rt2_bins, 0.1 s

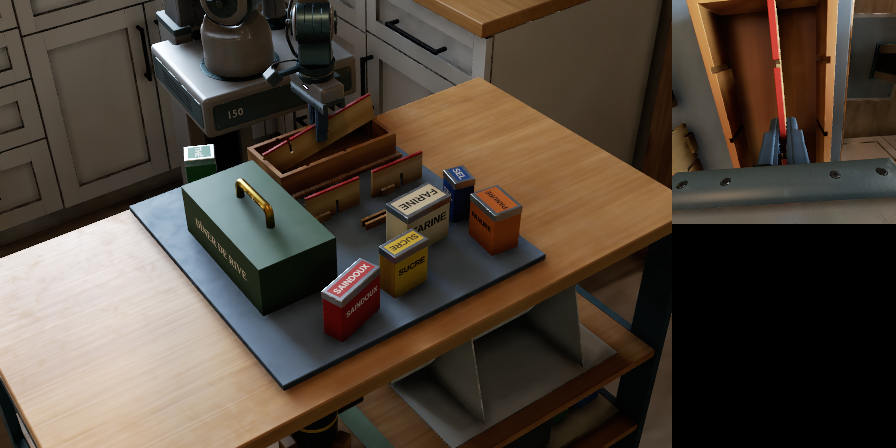R 378 14 77, 0 0 -100, -100 -7 0, 5. Base. Camera 1726 -684 1015, -70 38 -60, 49 87 -3

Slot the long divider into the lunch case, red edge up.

0 128 127 128 128 128 128 255 128 128 128
